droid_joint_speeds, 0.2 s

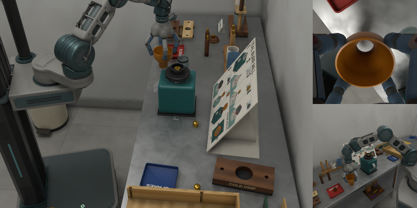R joints 44 -81 45 76 0 59 128, 559 167 102, 0 0 -100, -3 -100 0, 86, tips 0 -52 157, 52 0 157, 0 54 157, -53 0 157. Torso joints 587. Base. Camera 288 -1358 1057, 11 76 -64, 98 -18 -3

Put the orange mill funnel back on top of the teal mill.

[0.01, 0.07, -0.45, -0.01, 0.00, 0.45, -0.71, 0.56, 0.000, 0.000, 0.000, 0.000, 0.000, 0.000, 0.000, 0.000, 0.000, 0.000, 0.000, 0.000, 0.000, 0.000, 0.000, 0.00]
